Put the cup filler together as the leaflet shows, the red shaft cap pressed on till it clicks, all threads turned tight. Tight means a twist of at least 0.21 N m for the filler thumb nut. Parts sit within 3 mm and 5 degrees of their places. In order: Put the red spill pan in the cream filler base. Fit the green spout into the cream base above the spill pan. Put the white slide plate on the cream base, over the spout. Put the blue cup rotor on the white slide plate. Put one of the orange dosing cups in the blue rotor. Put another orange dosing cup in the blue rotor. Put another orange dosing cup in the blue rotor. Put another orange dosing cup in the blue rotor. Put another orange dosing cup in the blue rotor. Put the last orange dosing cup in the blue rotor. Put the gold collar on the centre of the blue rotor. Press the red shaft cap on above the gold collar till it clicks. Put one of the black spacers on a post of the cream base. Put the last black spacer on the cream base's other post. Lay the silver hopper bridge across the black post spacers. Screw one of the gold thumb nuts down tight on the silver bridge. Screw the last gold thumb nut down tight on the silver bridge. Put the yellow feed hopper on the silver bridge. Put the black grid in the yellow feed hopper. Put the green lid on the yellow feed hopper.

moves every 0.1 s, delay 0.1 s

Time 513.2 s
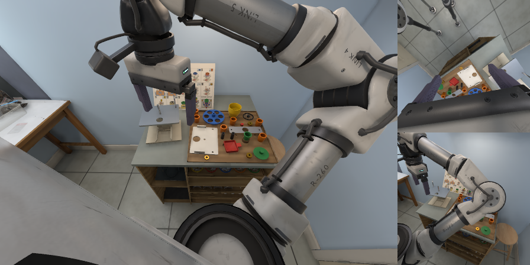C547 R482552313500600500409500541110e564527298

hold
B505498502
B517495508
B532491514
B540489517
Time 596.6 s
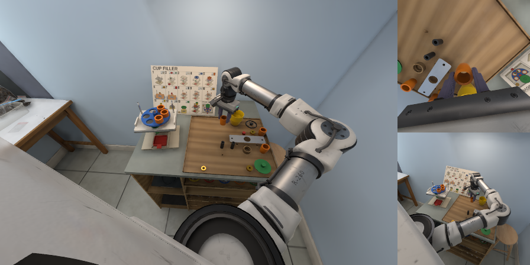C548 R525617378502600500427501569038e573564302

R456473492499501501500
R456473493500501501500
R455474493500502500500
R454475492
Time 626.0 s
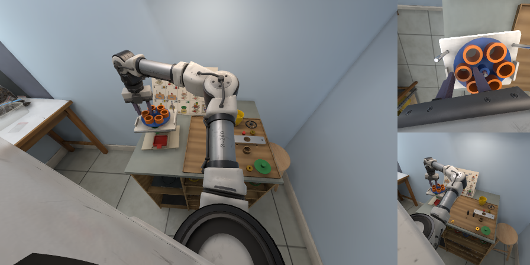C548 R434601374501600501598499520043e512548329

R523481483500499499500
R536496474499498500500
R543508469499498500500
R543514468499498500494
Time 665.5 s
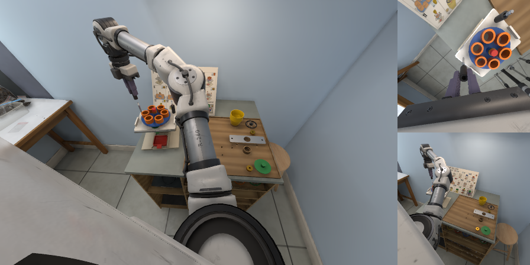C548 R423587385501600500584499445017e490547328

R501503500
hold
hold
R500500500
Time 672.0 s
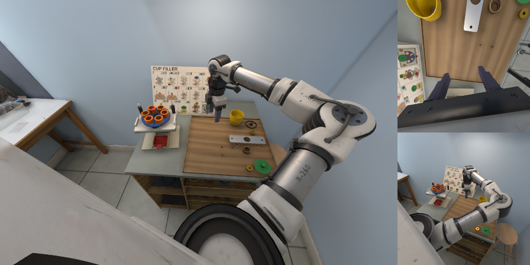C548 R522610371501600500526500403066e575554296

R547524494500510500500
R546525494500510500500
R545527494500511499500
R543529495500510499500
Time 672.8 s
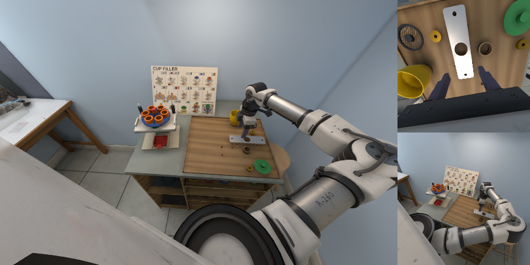C548 R558635366500600499496499400066e586565281

R505520500
R501513500500501499500
R500506500
hold
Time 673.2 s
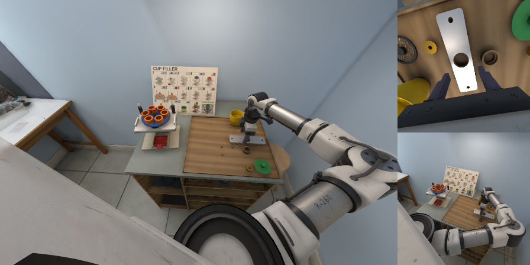C548 R559641365501600500493500400066e587568281

hold
R499504500
R498509500
R499512500e501510500
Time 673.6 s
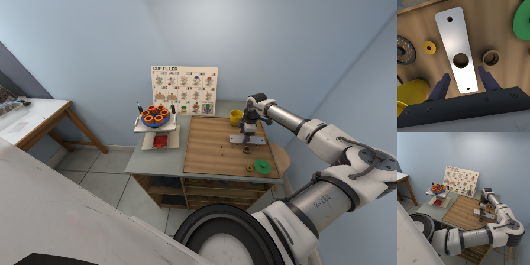C548 R559643365501600500493500400066e587569282

R500512500
R500509500
R500506500
hold
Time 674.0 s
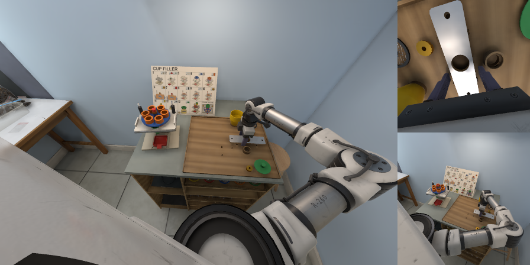C548 R559647365501600500493500400066e587572282

hold
R500500501500500501477
hold
hold
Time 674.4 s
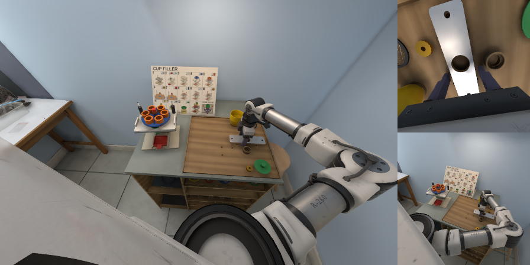C548 R559647366500600499493500400058e587573282

hold
hold
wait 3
R500491499
R499483500
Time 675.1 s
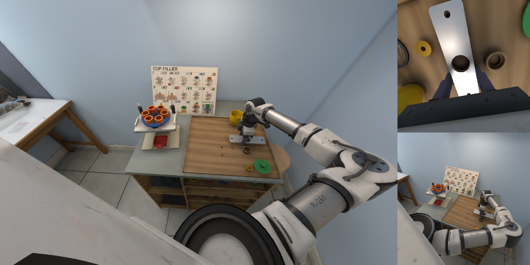C548 R559646365500600499493499400052e587572282

R494474501
R488468501500499499500
R479462503500498499500
R470461505500498500500
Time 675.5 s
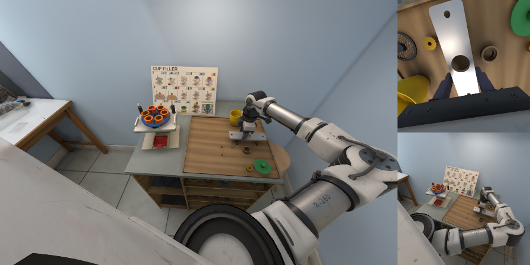C548 R554633366501600500495500400052e586565283

R462462506
R458464506500498500500
R455467507
R454470507500498500500
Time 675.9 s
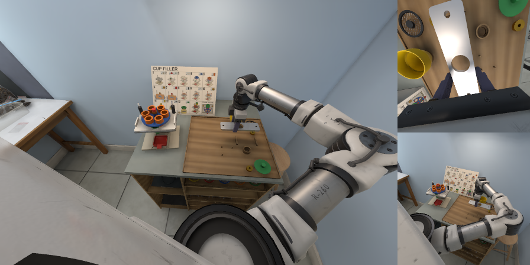C548 R539620369501600500497500400052e580557290

R453471508
R452473508500499500500
R451474508500498500500
R450475508e473491526
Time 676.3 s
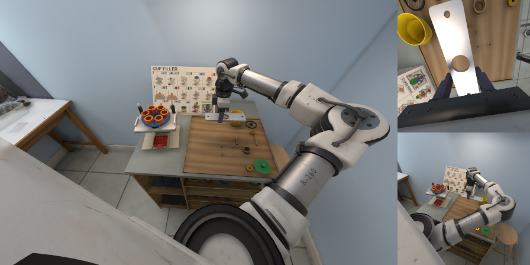C548 R519608372501600500498500400052e570550301

R449477508500498500500
R449478509
R449479508500499500500
R449480508500498500500
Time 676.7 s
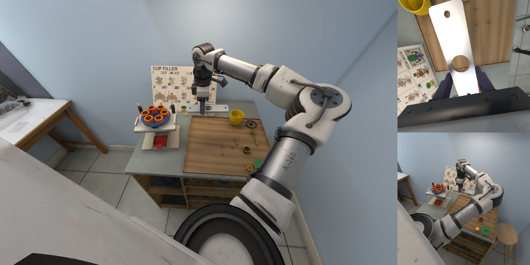C548 R497598376501600500501500400052e556546312

R448482509
R447483509500499500500
R447485509500499500500
R447486508501498500500
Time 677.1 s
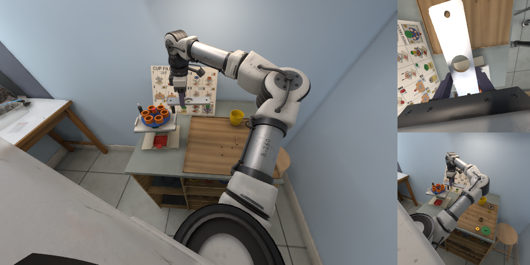C548 R474590380501600500503500400052e537542321

R447489508
R447491509500498500500
R449496509
R453502507
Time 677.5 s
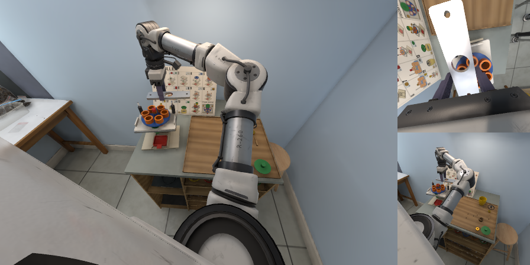C548 R449586384501600499506499400052e516543327

R464511506501499500500
R476516504
R488517502
R496513501
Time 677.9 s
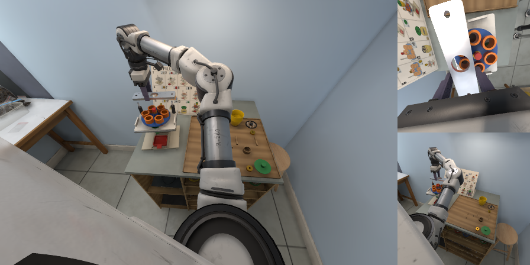C548 R438591386501600500506500400052e506546329

R500507500
R501502500
hold
hold
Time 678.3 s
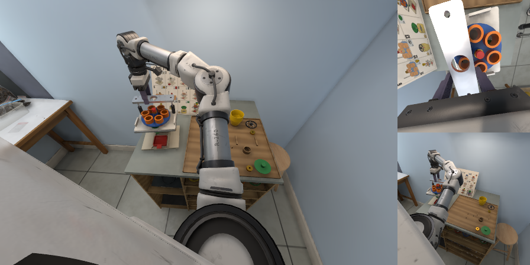C548 R437594386501600500506500400052e506547329

R500500500
R501502500500499500500
R501504499
R500504499
R500503500
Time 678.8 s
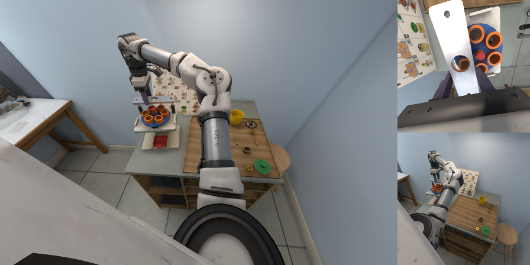C548 R438596386501600500507500400052e507548330

R500503500
R500503500
R500504500
R500505500
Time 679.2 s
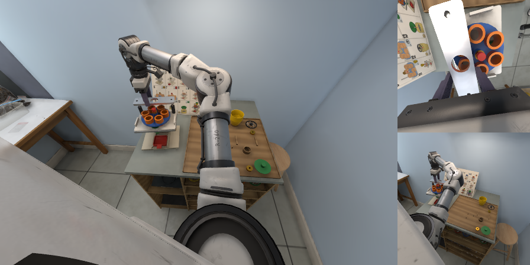C548 R438598386501600500507500400052e507548330

R500505500
R500505500
R500505500
R501505500
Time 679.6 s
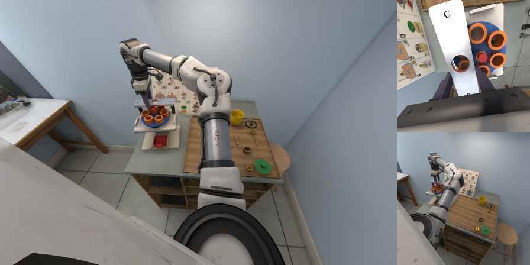C548 R438600386501600500507500400052e508550330

R501505500
R500505500
R500505500
R500505500
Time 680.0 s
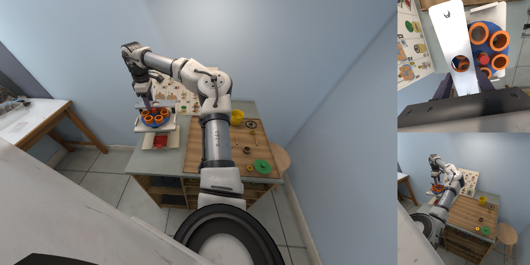C548 R438603386501600500507500400052e508551331

R500503500
hold
hold
R500500499500500501510
R500500499500500501508
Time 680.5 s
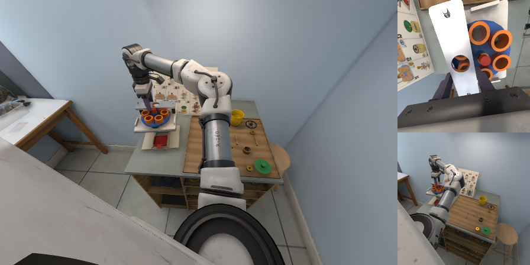C548 R438604386501600500507500400052e509551331

R500500500500500500500
hold
hold
hold
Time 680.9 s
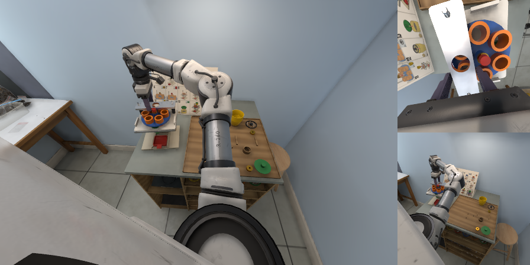C548 R438604386500600500507500400060e509551331

R500497500
R500488500500499500500
R504479499500497500500
R513473499500491500500
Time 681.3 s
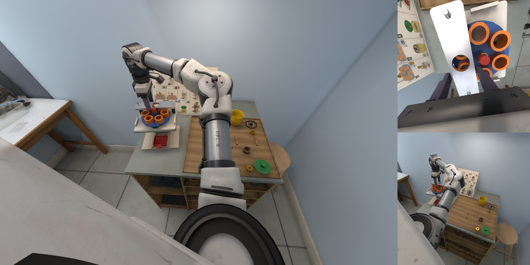C548 R438600386500600500508500400060e508549330

R525474499500486500500
R538482499500483500500
R546491498500481500500e539499494
R549498498500481500500
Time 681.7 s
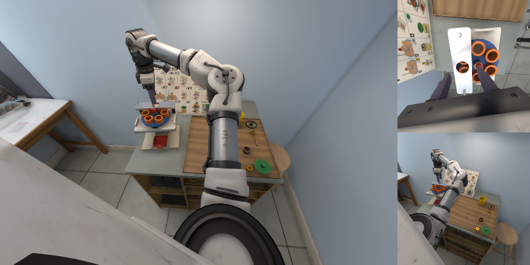C548 R450591385500600500529500404060e521546327

R550503498500481499483
R550506498500481499500
R549508498500481500500
R549510498499481500500
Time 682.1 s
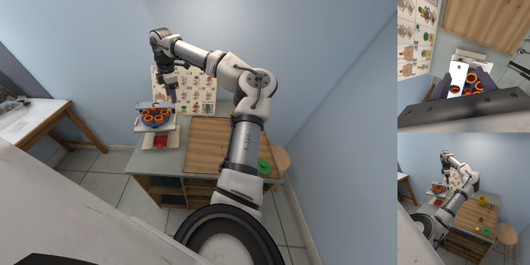C548 R471592384501600501555500416056e538547323

R549511498499481500500
R548512498500481500500
R548513498500481500500
R548514498500481499500
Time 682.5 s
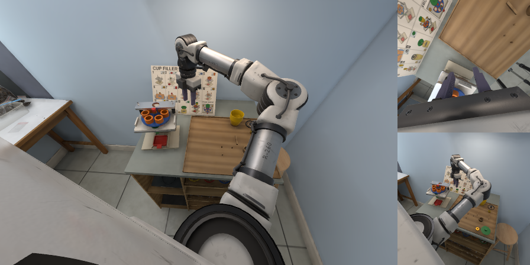C548 R492597383500600500576500435043e553552316

R548514498500481499500
R547515498500481500500
R547516499500481500500
R547517499500481500500
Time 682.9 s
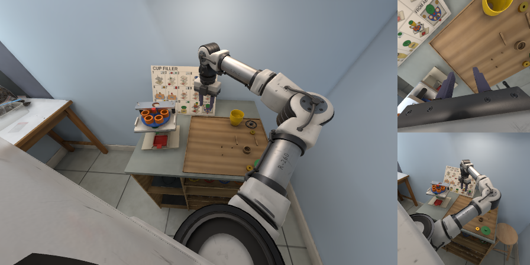C548 R513604382500600500591499459043e565557309

R547517498500481500500
R546518498500481500500
R546519498500481499500
R546520498500481499500
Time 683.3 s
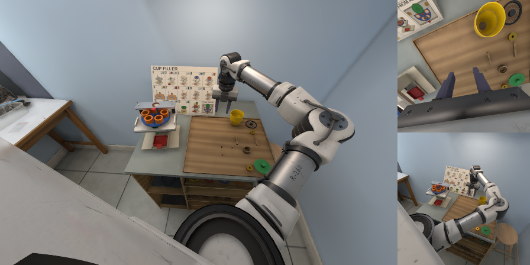C548 R535612381501600499599499490043e574562301

R546520498500481500500
R545520498500481500500
R545521499501481500500
R544523499501481500500
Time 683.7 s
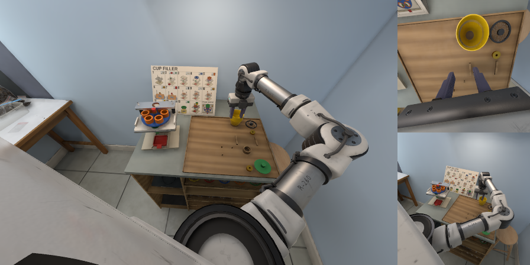C548 R555621381500600499598500518043e579568295

R544524498500481500500
R541525499500481500500
R538527499500481499500
R530527499501483499500
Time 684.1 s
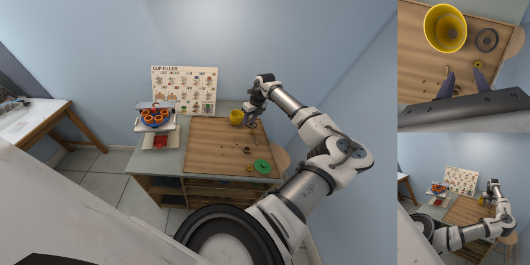C548 R572632380500600499589500545043e582574291

R522526499501487500500
R512522500500493500500
R503516501
R499508500
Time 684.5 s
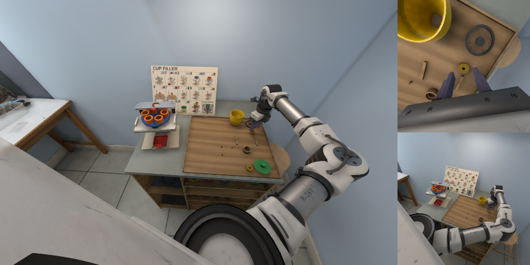C548 R578641380500600499583500556043e583579290

hold
R500500500
hold
hold
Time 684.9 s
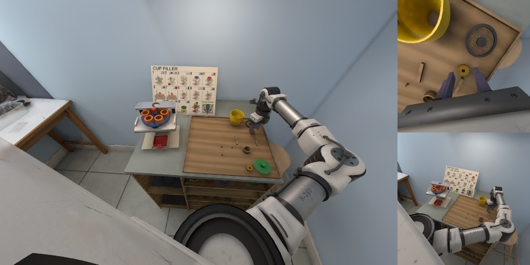C548 R578642380500600499583500555043e583579290

hold
R500505499500499500500
R500510499
R500513499
R500512500
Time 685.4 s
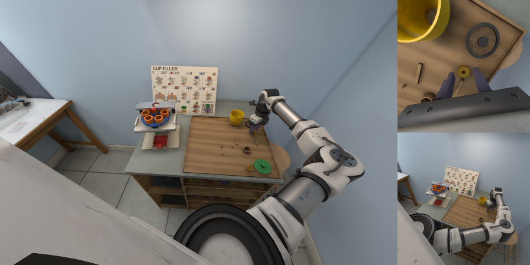C548 R578646379500600499583500556043e583581290

R500510500
R500507500
hold
hold
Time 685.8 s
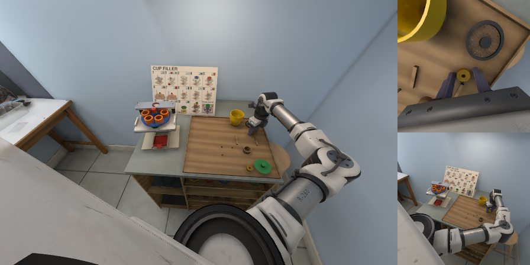C548 R578649379500600499583500556043e583582290

R500500500500500500477
hold
hold
hold
hold
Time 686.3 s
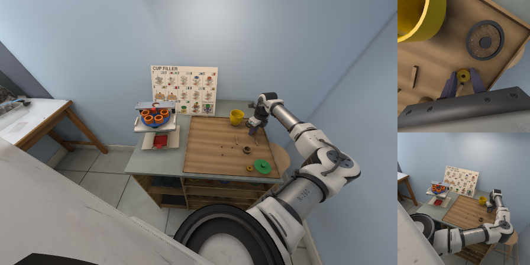C548 R578649379500600499583500556028e583582290

hold
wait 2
R500492500500499500500
R498484500500498500500
R493476500500493500500
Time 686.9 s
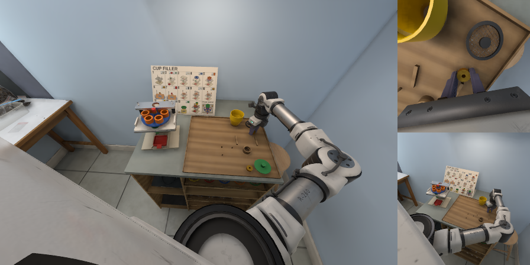C548 R577644379500600499581500558028e583581290

R486472501500489500500
R476468502500485500500
R468468502500483500500
R462469502500482500500e495489507
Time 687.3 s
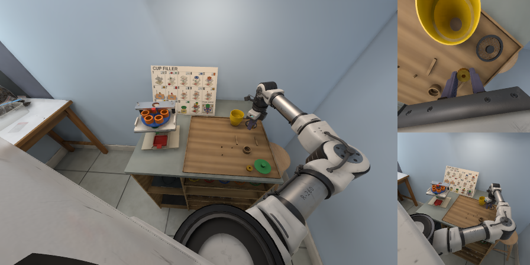C548 R567631380501600500566500575028e582574291

R460471502500482500500
R458473503500481500500
R458474503500481500500
R457475502500481500500
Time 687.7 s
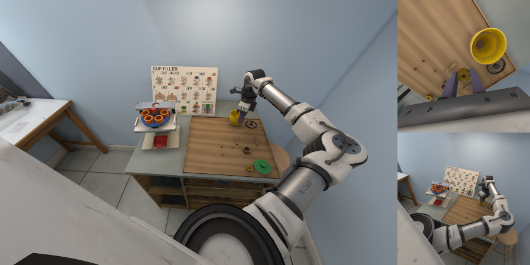C548 R549620381501600500543500590028e579569296

R457477502499482500500
R456477503499482500500
R455478503500482500500
R455479503500481501500
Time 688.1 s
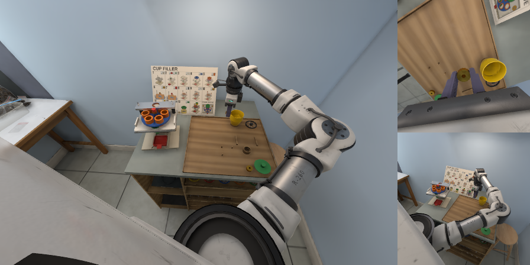C548 R530610383501600500517500599028e572564303

R455480503500481500500
R455481503500482500500
R454481503500482500500
R454481503500481500500
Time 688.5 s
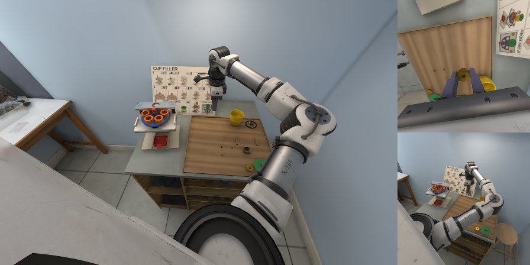C548 R510602384501600500489501599028e563560311

R454482504500481500500
R454483504500482500500
R453484503500482500500
R453485503500482500500
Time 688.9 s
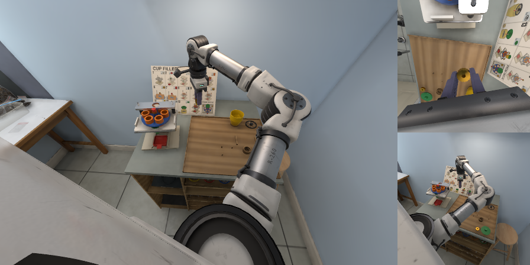C548 R493595385502600500466501594028e550556320

R453486503500481500500
R454489503500482500500
R457492503501483500500
R463497502501486500500
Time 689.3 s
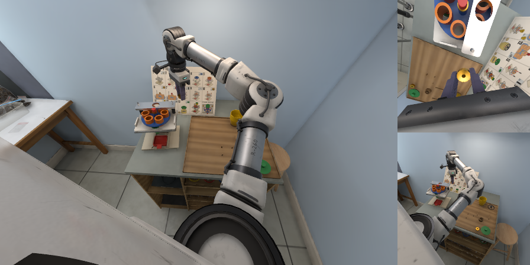C548 R473591387502600500442501581028e535554326

R471502501500489501500
R484507501500493501500
R494510501500497500500
R499508500500499500500
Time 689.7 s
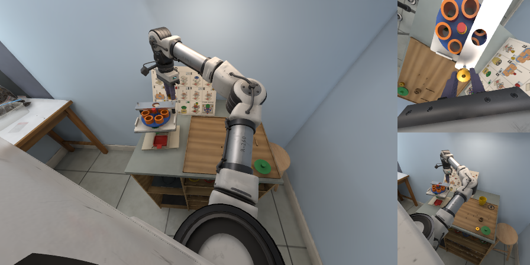C548 R465593387502600500433501574028e529555328

hold
hold
hold
R500501501
R501503502
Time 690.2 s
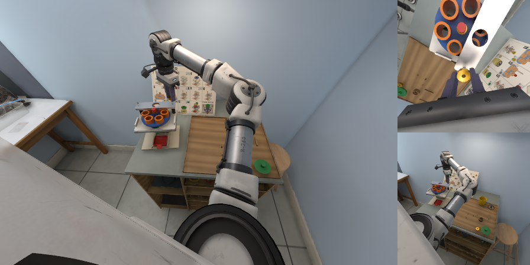C548 R465594387501600500433501574028e529555329

R501504502
R500504501
R500503500
R500503500
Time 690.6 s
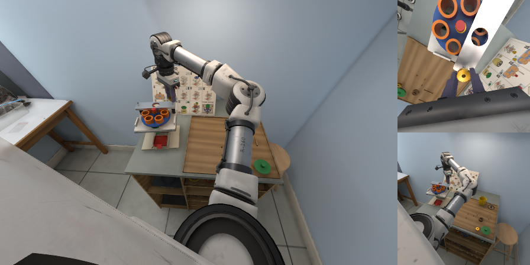C548 R465596388501600500433501574028e530556329

R500504500
R500505500
R500506500
R500506500
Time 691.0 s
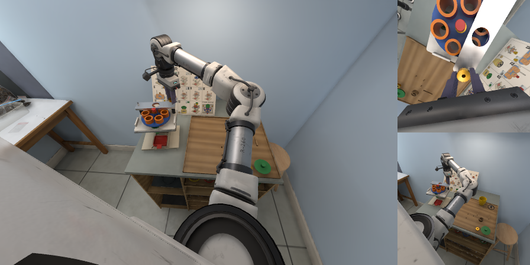C548 R465598388501600500433501574028e530557329

R500506500
R500505500
hold
hold
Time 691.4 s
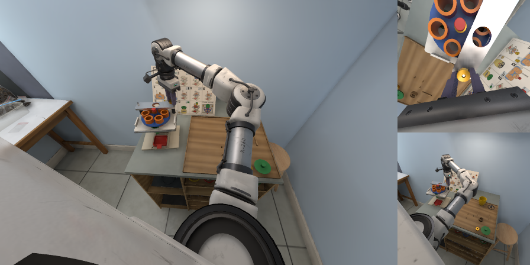C548 R465600388501600500433501574028e530558329

R500500500500521500500
R500500500500543500500
R500500500500551500500
R500500500500552500500
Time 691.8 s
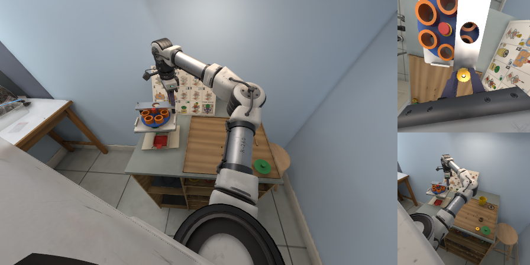C548 R465600388501600500476500597028e530557329

R500500500500552500500e499498500
R500500500500552500500
R500500500500552500500
R500500501500552499500
